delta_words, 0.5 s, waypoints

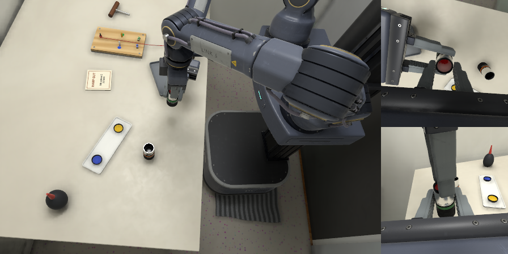R 34 661 431, -20 21 -96, -98 0 21, 34. L 34 629 430, 0 100 -1, 4 -1 -100, 31. Camera 787, 12 89 44, 99 -13 0

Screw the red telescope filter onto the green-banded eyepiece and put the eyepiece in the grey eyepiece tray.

R right 0 tipaway 0 close 10 L right 1 cw 4 open 16
